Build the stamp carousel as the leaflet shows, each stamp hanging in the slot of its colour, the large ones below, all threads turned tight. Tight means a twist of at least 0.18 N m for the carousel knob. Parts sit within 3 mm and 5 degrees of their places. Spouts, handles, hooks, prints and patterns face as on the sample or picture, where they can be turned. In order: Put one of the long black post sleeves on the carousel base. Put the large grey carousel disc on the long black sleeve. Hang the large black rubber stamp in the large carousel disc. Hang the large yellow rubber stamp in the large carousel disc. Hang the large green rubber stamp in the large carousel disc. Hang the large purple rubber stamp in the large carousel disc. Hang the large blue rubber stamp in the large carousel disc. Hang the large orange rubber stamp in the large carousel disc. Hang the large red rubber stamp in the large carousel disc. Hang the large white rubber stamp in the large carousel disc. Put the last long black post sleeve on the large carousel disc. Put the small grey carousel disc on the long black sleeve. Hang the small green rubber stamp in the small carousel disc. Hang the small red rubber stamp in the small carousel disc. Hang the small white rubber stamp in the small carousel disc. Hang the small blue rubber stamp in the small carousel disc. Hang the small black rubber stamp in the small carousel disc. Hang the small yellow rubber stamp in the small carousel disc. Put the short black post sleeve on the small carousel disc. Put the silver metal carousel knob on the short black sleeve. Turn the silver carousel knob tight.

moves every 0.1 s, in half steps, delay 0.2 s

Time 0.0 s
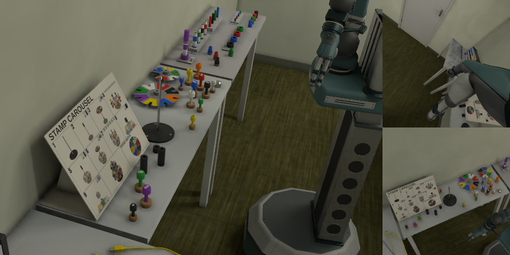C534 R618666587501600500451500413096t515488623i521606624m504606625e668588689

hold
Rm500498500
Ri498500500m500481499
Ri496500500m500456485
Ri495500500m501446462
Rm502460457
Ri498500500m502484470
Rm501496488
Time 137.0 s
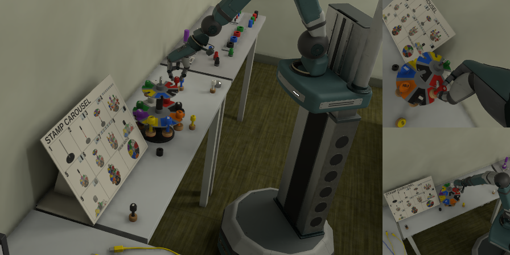C534 R502710648500600501401500489008t515530624i516561625m506545563e591595660

R482504484
R488508490
R495508495
R499506498
hold
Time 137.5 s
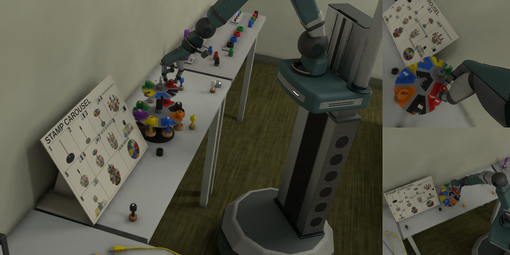C534 R498712645500600501401500487008t515530624i516561625m506545563e588597659

hold
Rt501508498i501492498
Rt500503499i500497499
R500498500t500499500i500501500
R502494501t500497500i500503500
R502480501t500495500i500505500
R503468505t500489500i500513500m500499505
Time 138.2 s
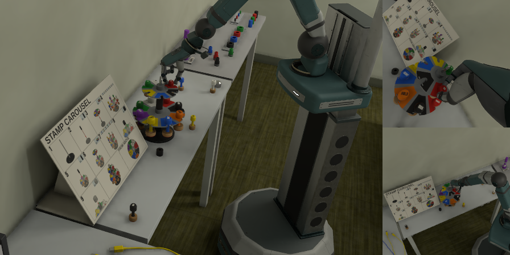C534 R498712645500600500401500487011t515528624i516563626m506545563e588597659

R510474517500504500500t500493500i500510500m500499504
R520490533500506500500m500500506
R532516557500512500500m500500506
R543534577500516500500m500500506
R550540589500520500500m500500504
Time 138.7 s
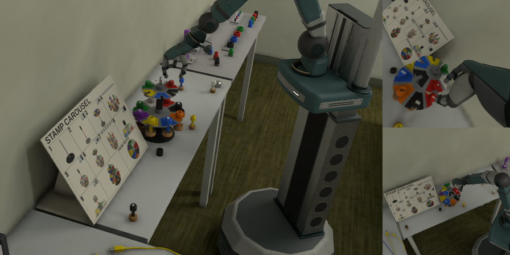C534 R502708651500600501400500492025t515519624i516574626m506544570e593594661

R552538594500522500500
R554536596500524500500m500500501
R554536596500524500500
R553536598500526500500
R555536599501526498500
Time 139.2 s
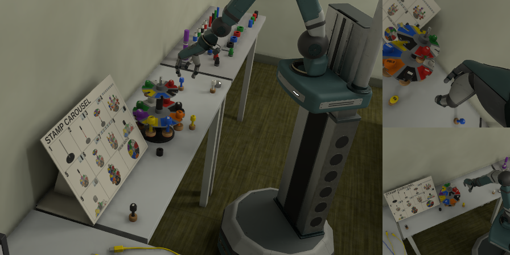C534 R515718674500600500401500512025t515519624i516574626m506544574e594593668

R555538599501526498500
R555538599502528501500
R555540601502528501500
R555540599501528498500
R557538599501530498500
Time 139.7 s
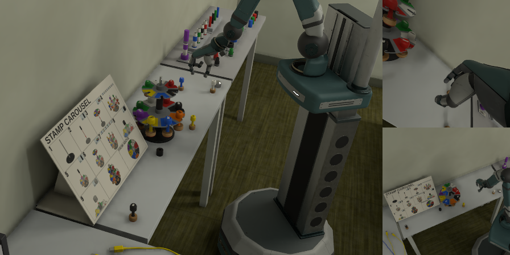C534 R529728698499600500407500536025t515519624i516574626m506544574e592596678

R557536599502530501500
R557536599502530501500
R552538594500528500500
R541536574501522498500
R530532550502514499500
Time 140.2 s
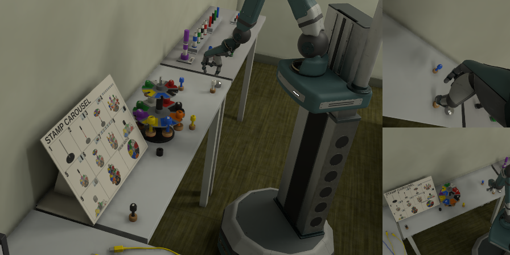C534 R543738722500600499420500560025t515519624i516574626m506544574e590601692

R515518527
R507506512
hold
hold
hold
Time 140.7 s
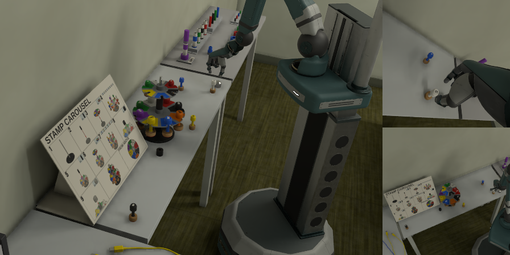C534 R547742728500600500423500564025t515519624i516574626m506544574e588604698

hold
R500514500t500505500i499495500
R500530500
R500538500t500505500i500494500
R500538500t500504500i500494500
R500532500t500504500i500494500
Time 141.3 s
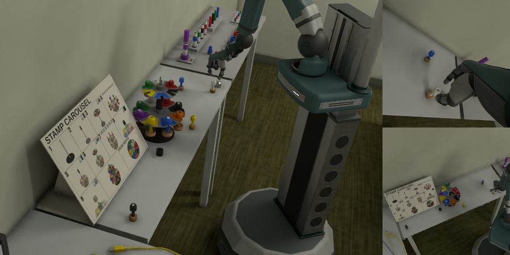C534 R547747728500600500423500564018t515524624i515569626m506544574e585608701

R500526500t500504500i500494500
R500516500t500504500i501493500
Rt500504500i501493500
Rt500501500i500497499
Rt501505499i501494498m500500499
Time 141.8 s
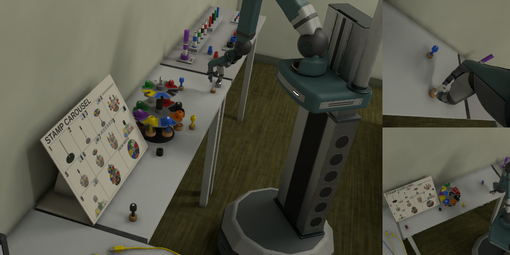C534 R547753728500600500423500564009t515528625i516561626m506544574e581613704

R499498498t501510497i501491496m500500497
R492482492500498500500t501512497i502490497
R481464478500494500500t501512497i502489497m500500497
R462454456500484500500m500500497
R443454436500478500500m500500497
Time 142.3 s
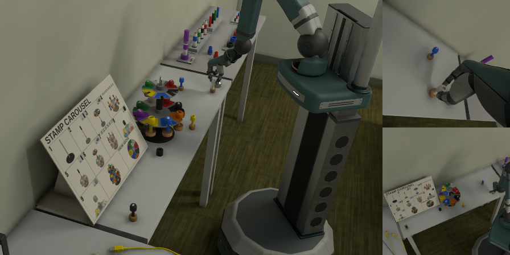C534 R545749726500600500422500563008t515529624i516560626m507544571e583610701

R432456425500474500500m500500497
R429458420500472500500
R428460417500472500500m500500497
R428458417498474499500
R430456418498476499500m500500497
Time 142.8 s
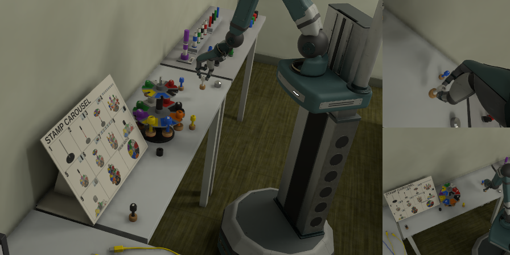C534 R529738709500600501410500543008t515529624i516560626m507544567e584602686

R430454416499476502500
R430456416499476502500
R430456416500478500500m500501499
R430458418498478499500
R430458416500480500500
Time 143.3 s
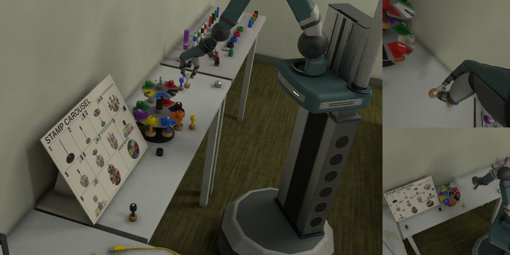C534 R511726688500600500403500523008t515529624i516560626m507544563e585599674

R430460416499480502500
R430460416499482502500
R432460418500482500500
R435462421500484500500
R448470435499488502500
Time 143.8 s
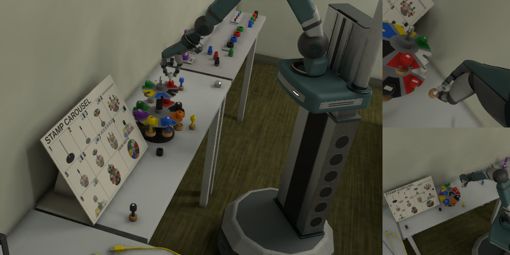C534 R493716668500600500400500505009t515529624i516560626m507545563e583599667

R463478454499492502500
R480488476
hold
hold
R501500498500500500500
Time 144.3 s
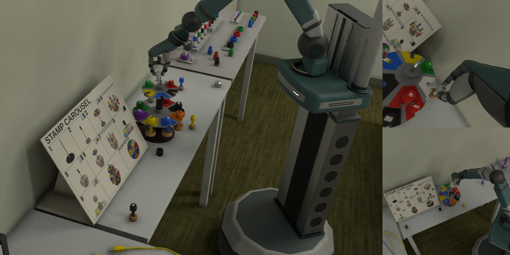C534 R484711658500600500400500498009t515529624i516560626m507545563e580601663

hold
R501498498
R504498487500496500500
R506498473501494502500
R506500464501492502500
R506502464500492500500
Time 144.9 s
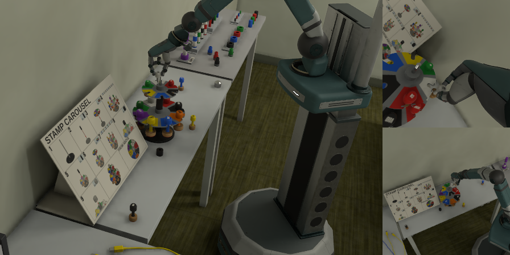C534 R485710656500600500400500496009t515529624i516560626m507545563e581601662

R505508476
R504512487
R502510492
hold
hold
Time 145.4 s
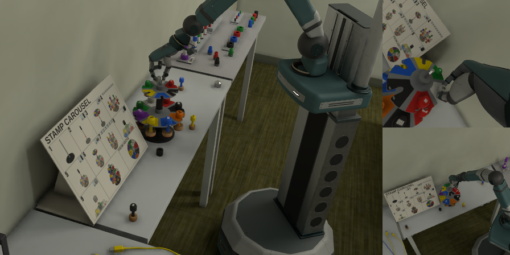C534 R486712650499600500400499492009t515529624i516560626m507545563e580601660

hold
R500498500t501506499i501495499
Rt499500500i500499500
R500496500t500498500i500502500
R499494502t500496500i499504500
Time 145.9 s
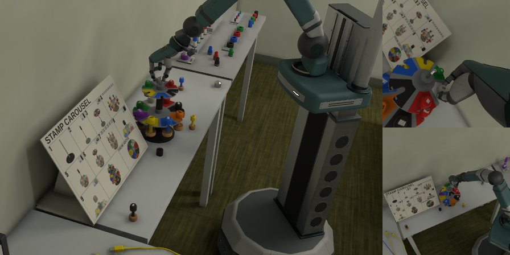C534 R486712649499600500400499492009t515529625i516561626m507545563e581601660

R499480502t500490499i499512499m500500502
R501470504t500490500i499512499m500501504
R506476516500502500500t500495500m500500505
R510494532500506500500i500503500m500500506
R518522555500512500500t500501500m499499505
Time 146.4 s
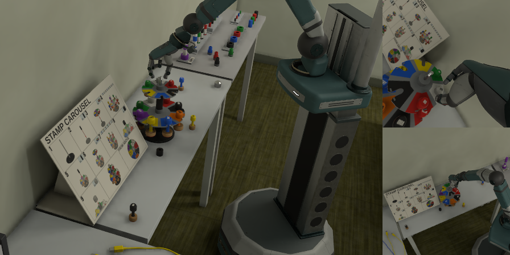C534 R486708650499600500400499492026t515518624i515573625m507546566e583599661

R522544577500516500500t500501500m499499505
R526552591500518500500m500499504
R529550597500520500500m500500502
R530546600500520500500m500500501
R531544602501522498500
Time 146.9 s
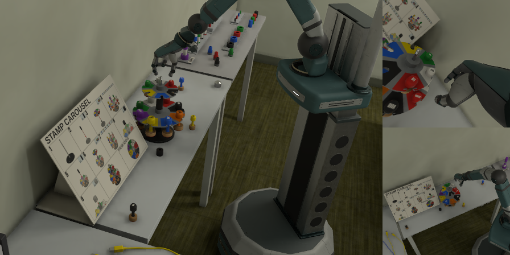C534 R492716667499600500400499505025t515519624i515575625m506544574e582600667

R531544604501522498500
R531544604500522500500
R531542604502522501500
R531542604500522500500
R533540605500524500500
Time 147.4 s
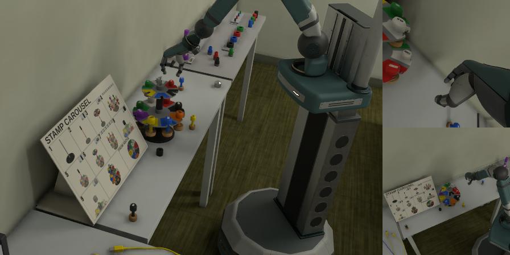C534 R499728693500600500403500525025t515519624i515575625m506544574e578604678

R532536607500524500500
R532534607500522500500
R532534600501520498500
R525532580502516501500
R516528552502510501500
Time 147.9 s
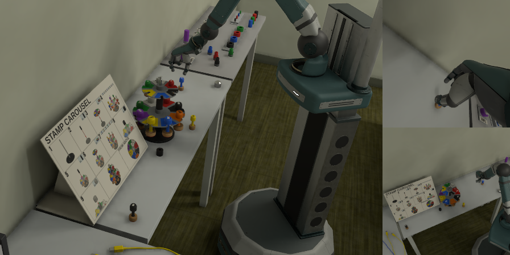C534 R507738719500600499410500544025t515519624i515575625m506544574e576610691

R509516527
R505504512500502500500
R503500503
hold
R500502500t500505500i500495500
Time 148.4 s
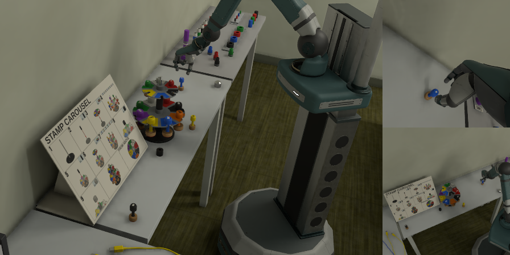C534 R510742728500600500414500550025t515519624i515575625m506544574e575613695

R500514500
R500528500t500505500i500495500
R500536500t500504500i500495500
R500538500t500504500i500495500
R500532500t500504500i500494500
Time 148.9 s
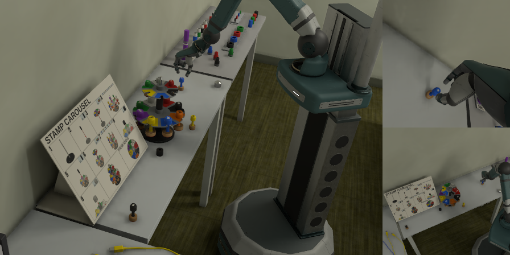C534 R510747728500600500414500550016t515525624i515569626m506544574e572616697

R500526500t500505500i500494500
R500516500t500505500i500494500
Rt500499500
Rt500503499i501495499
Rt500508497i501492497m500500497
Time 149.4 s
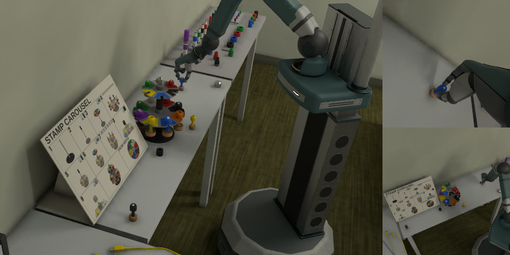C534 R510753729500600500414500550009t515529625i515562626m506544574e569620698

R501498498t501512497i502490497
R500478492500498500500m500500497
R499456481500496500500t501512497m500500497
R497436458500492500500t501511497i501490496m500500497
R498428435500488500500m500500497
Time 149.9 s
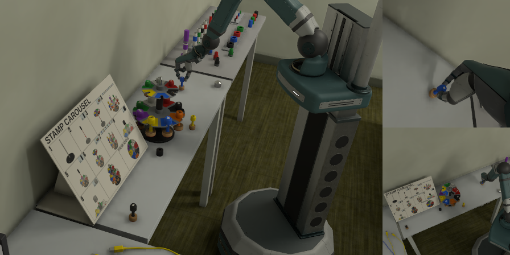C534 R510748727500600500413500549008t515530624i516561626m506544570e571617696

R496426418500484500500
R496430412500482500500m500500497
R496432410500482500500
R496432410498480499500m500500497
R494432409498480499500
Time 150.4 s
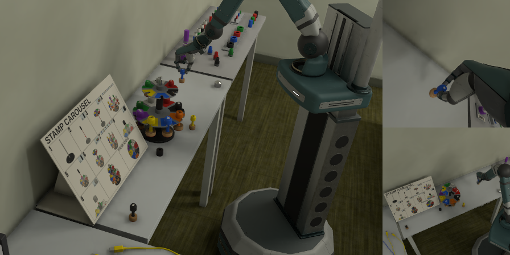C534 R510730707499600500407499536008t515530624i515561625m506544566e581603683

R495432407498480499500m500501497
R495432407498480499500
R495432407498480499500
R494434403500478500500
R495438401500478500500
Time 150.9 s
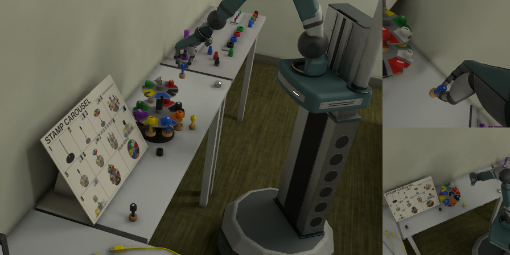C534 R509712684500600500402500519008t515530624i515562625m506545563e595593671

R495444399498478499500
R494450395498476499500
R494460390500474500500
R492466388500474500500
R491474385498476499500
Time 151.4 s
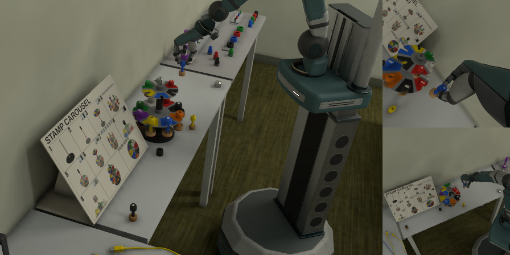C534 R508698659500600501400500498008t515530624i515562625m506545562e605590664

R489482385498476499500
R488494382498476499500
R485504384498476499500
R476518393500480500500
R467532410500484500500
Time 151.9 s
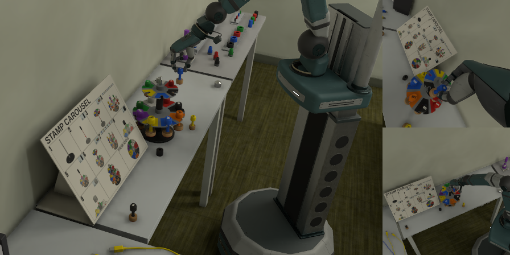C534 R505695631500600500403500476008t515530624i515562625m506545562e602591658

R458552434498490499500
R452566457
R456564479
R467550493499502502500
R484528500
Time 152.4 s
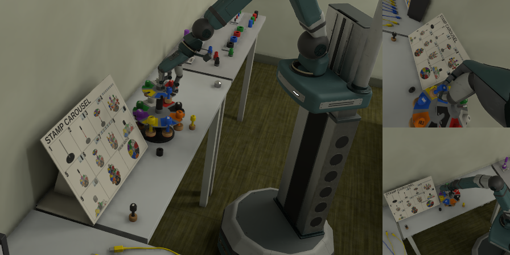C534 R494707616501600500405501469008t515530624i515562625m506545562e586599650

hold
hold
hold
R497498512500502500500
R495498524500504500500
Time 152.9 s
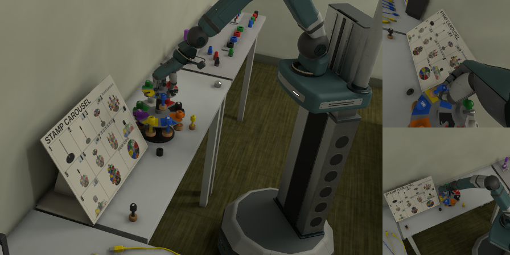C534 R492711616500600500405500469008t515530624i515562625m506545562e582601649

R494500529500506500500
R493502531500506500500
R494504527500506500500
R497504524500506500500
R497506518
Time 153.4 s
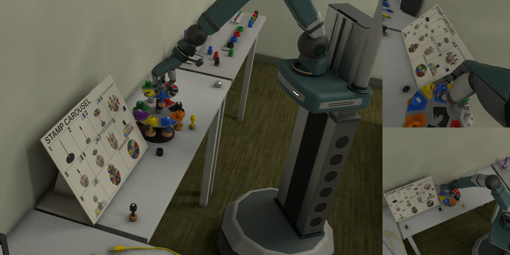C534 R491711622500600500404500474008t515530624i515562625m506545562e582601651

R497508510
R499508504
hold
hold
R500498500t501508498i501492498
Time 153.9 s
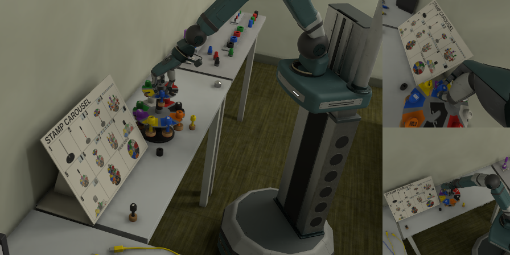C534 R491713625500600500403500475008t515530624i515562625m506545562e581601652

Rt500503499i500497499
Rt500499500i500501500
R500494500t500497500i500503500
R501478498t500495500i500505500
R500466494t500490500i500511500m500499505
R498474479496502501500t500493500i500509500m500499504
R494494461489506503500m500500506
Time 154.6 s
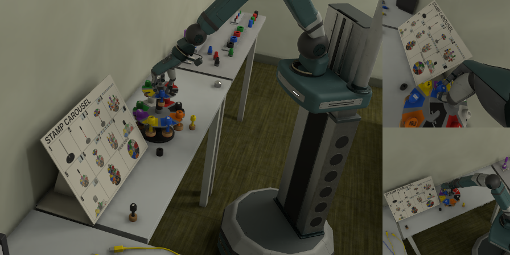C534 R490710624500600500403500475015t515526624i515566625m506545563e583600652

R489520435482510503500m500500506
R488536411476512504500m500500506
R487542399474512503500m500499504
R488542395472512503500m500499503
R489540393470514502500
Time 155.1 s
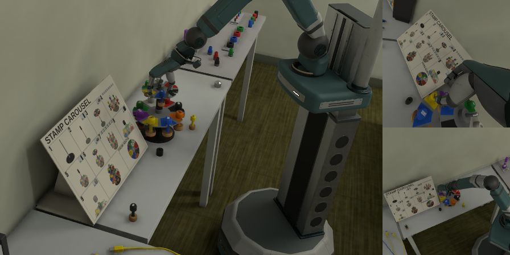C534 R488712608497599486402495482024t515520624i515574625m506544572e579605646

R487538392468514501500
R487538392468512501500
R487540392469512500500
R486542394469512498500
R486544394469510498500
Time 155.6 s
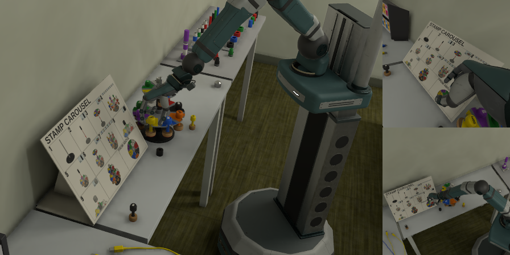C534 R484722580494592461400491496024t515520624i515574625m506543574e571617633

R488546397471508498500
R486546394472508496500
R484542394473506494500
R486542396476506495500
R488546397478502496500
